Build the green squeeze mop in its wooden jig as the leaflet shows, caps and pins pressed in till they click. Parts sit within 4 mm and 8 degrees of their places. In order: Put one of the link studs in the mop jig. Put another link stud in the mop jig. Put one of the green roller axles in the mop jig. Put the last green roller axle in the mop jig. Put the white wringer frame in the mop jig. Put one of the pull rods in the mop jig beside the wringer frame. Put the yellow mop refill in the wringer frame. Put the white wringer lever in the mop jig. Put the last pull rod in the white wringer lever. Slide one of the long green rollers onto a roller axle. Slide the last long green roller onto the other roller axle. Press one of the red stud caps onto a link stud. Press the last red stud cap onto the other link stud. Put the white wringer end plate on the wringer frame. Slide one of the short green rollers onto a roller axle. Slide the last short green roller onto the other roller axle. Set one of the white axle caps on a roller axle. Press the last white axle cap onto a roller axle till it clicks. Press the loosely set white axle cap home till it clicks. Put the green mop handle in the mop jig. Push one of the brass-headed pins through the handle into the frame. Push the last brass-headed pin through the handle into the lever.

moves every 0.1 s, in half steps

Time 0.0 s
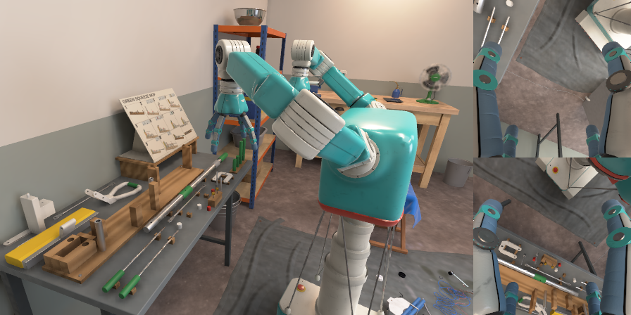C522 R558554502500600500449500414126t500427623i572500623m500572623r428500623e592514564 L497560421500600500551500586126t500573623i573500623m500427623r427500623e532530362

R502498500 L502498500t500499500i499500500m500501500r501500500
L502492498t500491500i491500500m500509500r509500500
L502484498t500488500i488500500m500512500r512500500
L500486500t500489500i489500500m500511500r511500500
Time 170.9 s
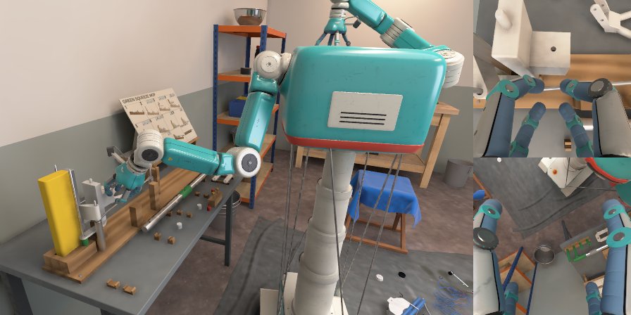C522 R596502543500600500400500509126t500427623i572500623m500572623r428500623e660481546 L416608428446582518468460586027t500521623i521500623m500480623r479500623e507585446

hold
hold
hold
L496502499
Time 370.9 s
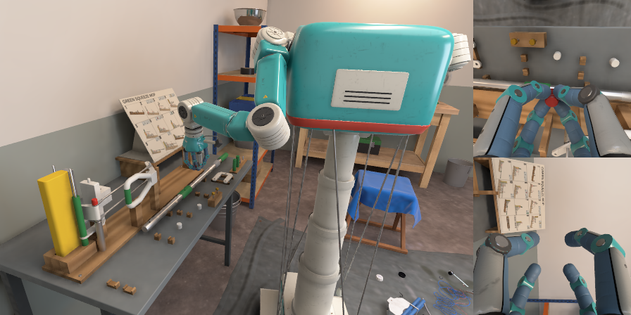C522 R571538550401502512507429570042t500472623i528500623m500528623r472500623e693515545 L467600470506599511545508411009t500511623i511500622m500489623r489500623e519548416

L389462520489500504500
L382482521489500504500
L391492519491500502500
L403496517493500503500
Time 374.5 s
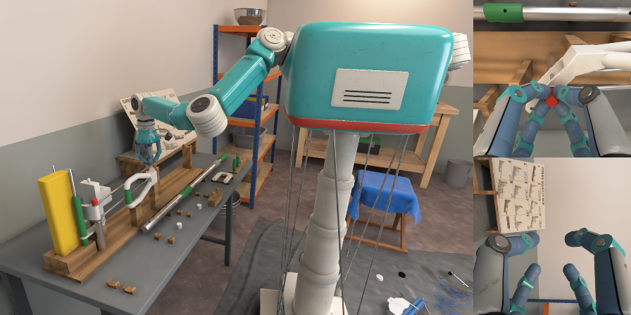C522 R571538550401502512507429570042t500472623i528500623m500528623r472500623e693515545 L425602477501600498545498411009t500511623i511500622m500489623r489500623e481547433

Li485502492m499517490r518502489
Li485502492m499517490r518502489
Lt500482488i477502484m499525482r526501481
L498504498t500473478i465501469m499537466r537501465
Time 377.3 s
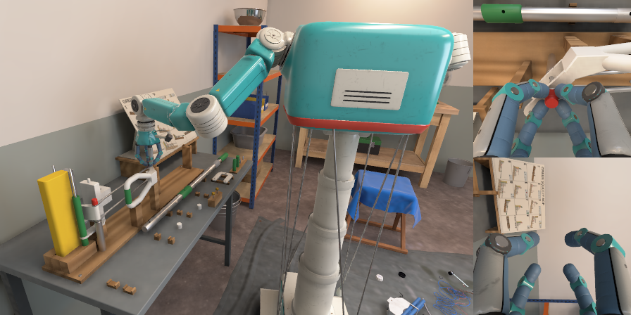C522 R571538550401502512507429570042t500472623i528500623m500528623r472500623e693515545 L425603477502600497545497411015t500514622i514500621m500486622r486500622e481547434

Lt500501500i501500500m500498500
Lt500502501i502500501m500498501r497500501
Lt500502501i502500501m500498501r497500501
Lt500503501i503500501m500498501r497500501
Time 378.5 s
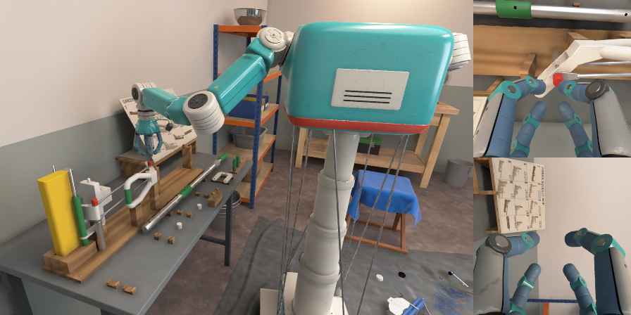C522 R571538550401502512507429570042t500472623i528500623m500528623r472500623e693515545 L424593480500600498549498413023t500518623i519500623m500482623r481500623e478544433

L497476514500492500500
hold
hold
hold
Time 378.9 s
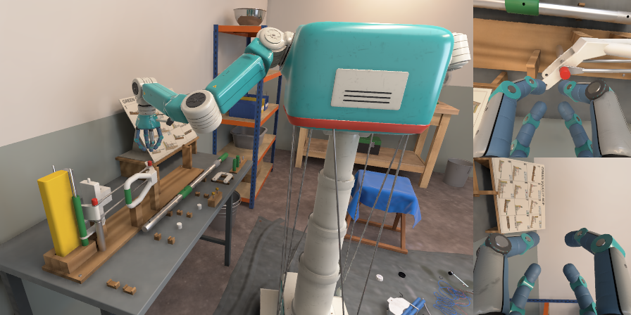C522 R571538550401502512507429570042t500472623i528500623m500528623r472500623e693515545 L424590482500600497552498415023t500518623i519500623m500482623r481500623e477544434

hold
Lt500501500i501500500m500499500r499500501
Lt500508503i511500503m500492503r489500503
Lt500526506i535500505m500474505r465500505
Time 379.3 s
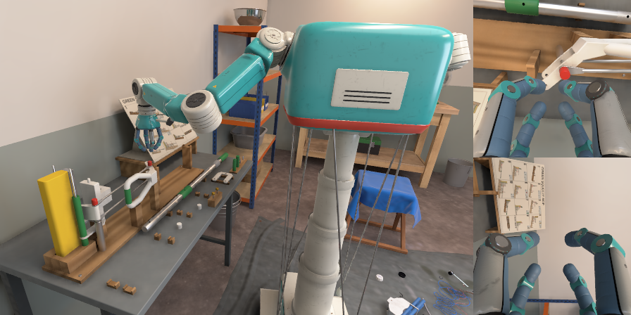C522 R571538550401502512507429570042t500472623i528500623m500528623r472500623e693515545 L424590482500600497552498415026t500520623i520500624m500480624r479500624e477544434

Lt500541504i555500498m500457503r445500498
Lt500542498i561500487m500454497r439500487
Lt500532495m500466495
Lt500517495m500482495
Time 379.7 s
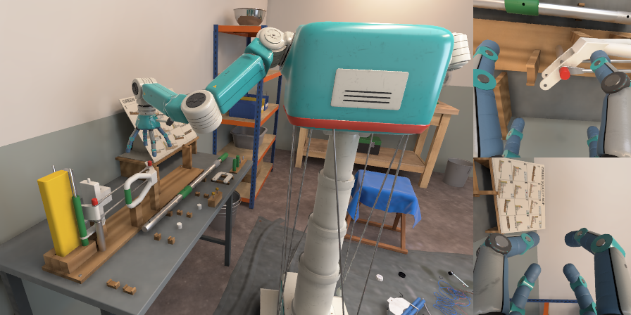C522 R571538550401502512507429570042t500472623i528500623m500528623r472500623e693515545 L424590482500600497552498415117t500566626i581500619m500435626r419500619e477544434

Li511500493r489500493
Li509500494r491500493
L500498500500498500500t500496500i507500494m500503500r493500494
L502492509501488504500t500488500m500512500
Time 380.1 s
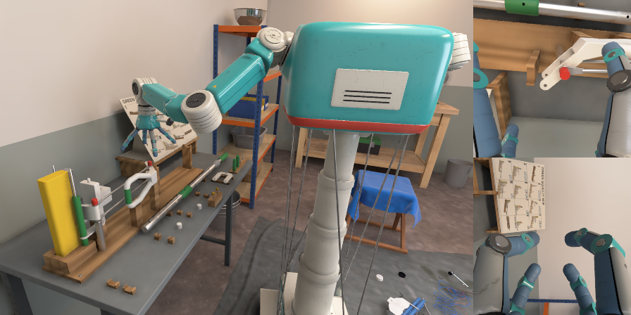C522 R571538550401502512507429570042t500472623i528500623m500528623r472500623e693515545 L424590482500600497553498415126t500572623i595500610m500428623r406500611e477544435

L504486521502478509500t500488500
L508482532504468511500t500490499m500510499
L511480541508460512500t500493499m500510499e498518522
L514478545510454514500t500495500m500511500e496514520
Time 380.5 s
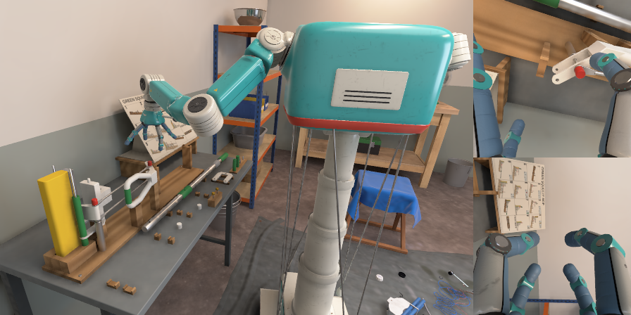C522 R571538550401502512507429570042t500472623i528500623m500528623r472500623e693515545 L426587490492600499571505430102t500558623i593500612m500442623r404500608e478547437

L517478552511450516500t500495500m500512500e490510521
L520480555514448515500t500495500m500512500e489512524
L522484555516446515500t500493500m500512500e497526536
L524488555518446513500t500492500m500512500
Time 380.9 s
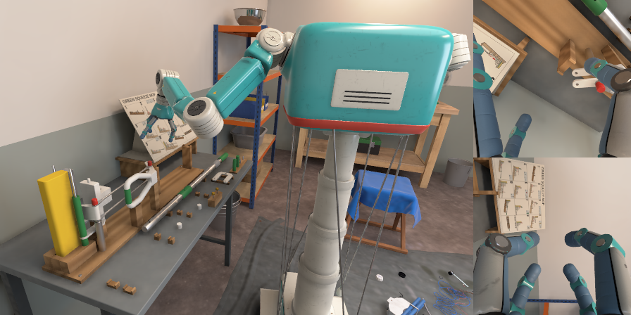C522 R571538550401502512507429570042t500472623i528500623m500528623r472500623e693515545 L430583502478598503590521463082t500551623i593500612m500456623r404500608e478551441

L526494556520448512500t500492500m500512500
L529498554522450512500t500492500m500512500
L533502555524450511500t500492500m500512500
L539506556527450509500t500488500m500512500
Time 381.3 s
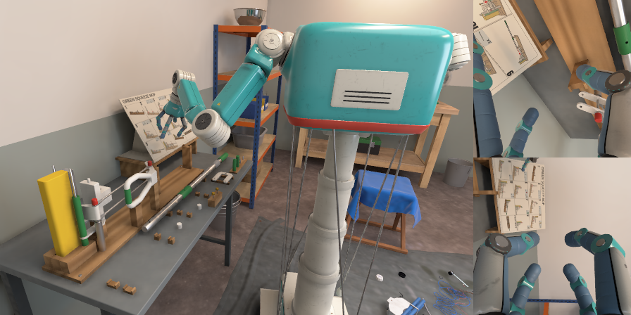C522 R571538550401502512507429570042t500472623i528500623m500528623r472500623e693515545 L436583515466594507594533503059t500542623i593500612m500469623r404500608e484561451

L542510557527450507500t500488500m500506500
L549514556528450503500t500488500m500506500
L553518554530452501500t500488500
L561522554531452500500t500492498i503500498m500514495r500500501
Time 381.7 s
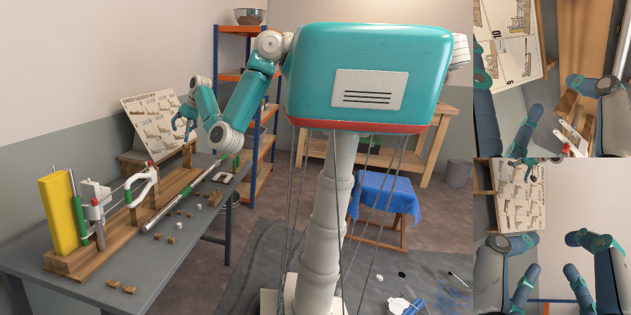C522 R571538550401502512507429570042t500472623i528500623m500528623r472500623e693515545 L446586528458590513583532545037t500527623i593500612m500477623r404500608e496572463

L568530551531452496500t500497500i504500497m500501500
L578540549530452491500t500494498i503500497m500508497e590532553
L587548547526454489500t500499501i502500498m500495502e597524546
L592554539521458488500i502500498e603514539
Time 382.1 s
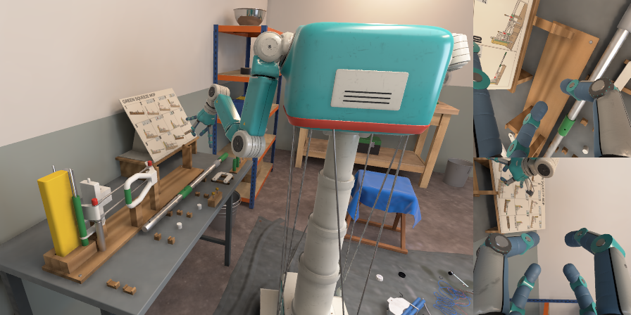C522 R571538550401502512507429570042t500472623i528500623m500528623r472500623e693515545 L463595540457589517562516577024t500521622i594500611m500484622r404500609e516579472

L596562530515462486500t500501501i502500498e602506531
L592568519508468487500i503500497e591500523
L585570512503474486500e561496509
L572570505498482489500m500499500e531496500
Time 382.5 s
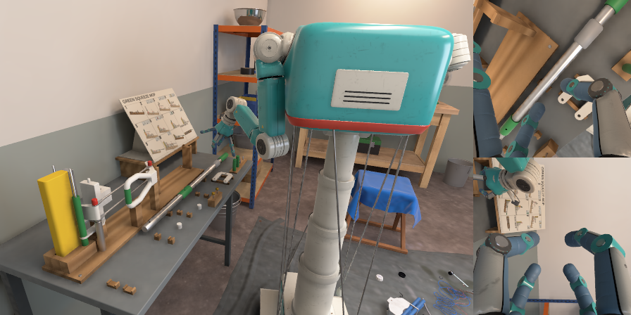C522 R571538550401502512507429570042t500472623i528500623m500528623r472500623e693515545 L484610545461591512542505591029t500522623i594500611m500479623r404500609e535579475

L561568499496486491500e511498496
L550558495495490493500e499500496
L540548495495494493500e500500502
L529540495497496495500e493500505
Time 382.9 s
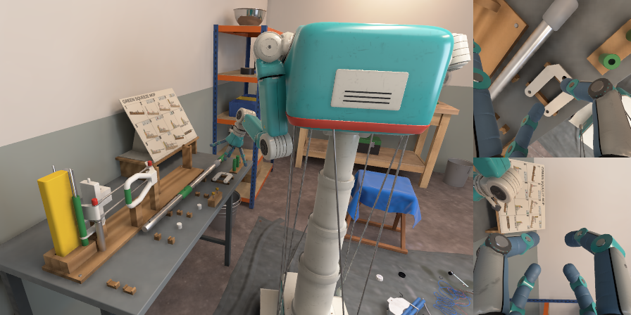C522 R571538550401502512507429570042t500472623i528500623m500528623r472500623e693515545 L496623545465594506534507594030t500522623i594500611m500478623r404500609e537579472

L521530496496496497500e485502505
L511516496498498498500e484504507
hold
L498498498
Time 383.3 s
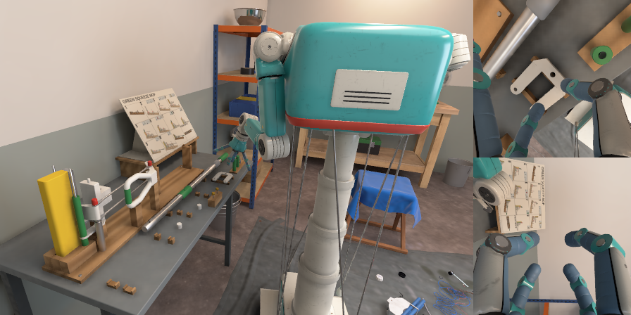C522 R571538550401502512507429570042t500472623i528500623m500528623r472500623e693515545 L499628545466594504533508594030t500522623i594500611m500478623r404500609e535579471

hold
L498500498
L494514499
L490528498
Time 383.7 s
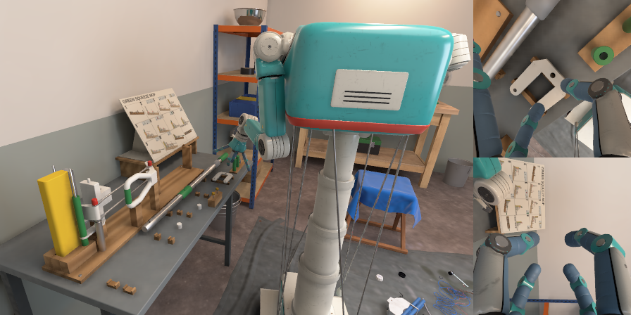C522 R571538550401502512507429570042t500472623i528500623m500528623r472500623e693515545 L498629545466594504533508594030t500522623i594500611m500478623r404500609e535579471

L486540499
L484546499500498500500
L486542499
L488536500
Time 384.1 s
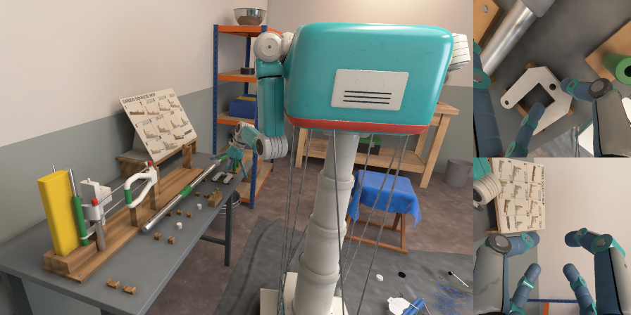C522 R571538550401502512507429570042t500472623i528500623m500528623r472500623e693515545 L495639545466594503532508594030t500522623i594500611m500478623r404500609e533579473

L488528500
L490520500
L494508499
hold
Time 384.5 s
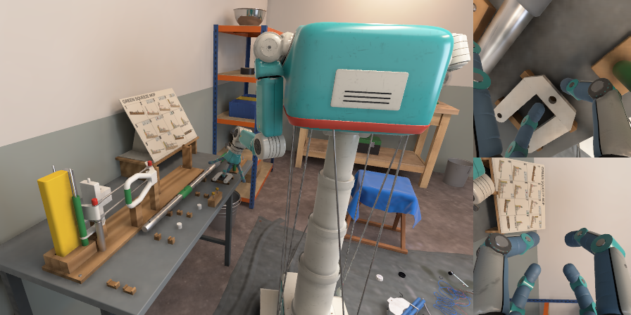C522 R571538550401502512507429570042t500472623i528500623m500528623r472500623e693515545 L494644545466594504532508594030t500522623i594500611m500478623r404500609e532580474

L501498496
hold
L500498498
hold
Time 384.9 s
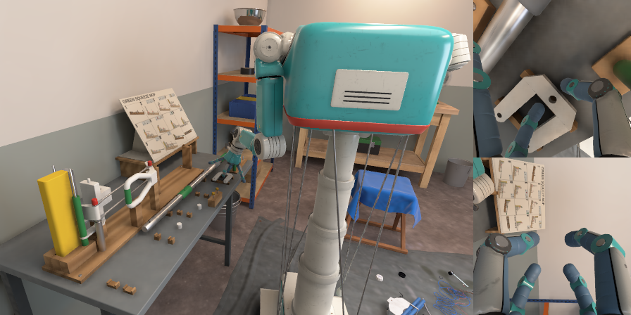C522 R571538550401502512507429570042t500472623i528500623m500528623r472500623e693515545 L494644545466594504532508594030t500522623i594500611m500478623r404500609e532580474

Lt500495500i502500498m500505500
hold
Lt500495500m500505500
Lt500495500
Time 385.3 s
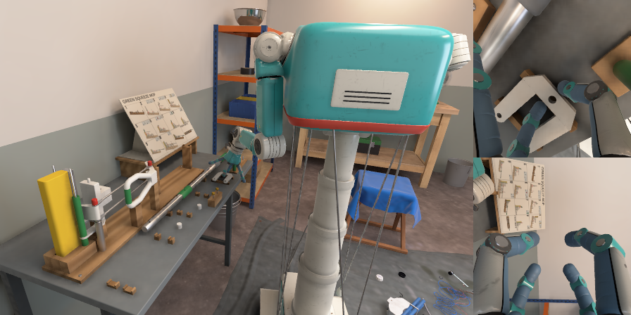C522 R571538550401502512507429570042t500472623i528500623m500528623r472500623e693515545 L494644545466594504532508594022t500517623i593500611m500481624r404500609e532580474

Lt500495500m500500499
Lt500495500
Lt500495500
Lt500499500m500502500
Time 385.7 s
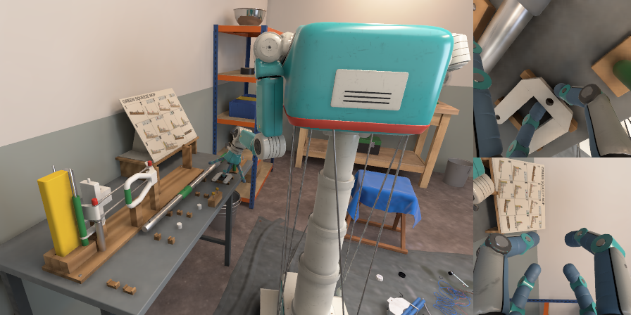C522 R571538550401502512507429570042t500472623i528500623m500528623r472500623e693515545 L494644545466594504532508594018t500512624i593500611m500481623r404500609e532580474

Lt500497498i502500498m500509497
Lt500494496i499500500m500515494r503500503
Lt500491494i497500503m500517492r505500504
Li495500504m500515492r505500504
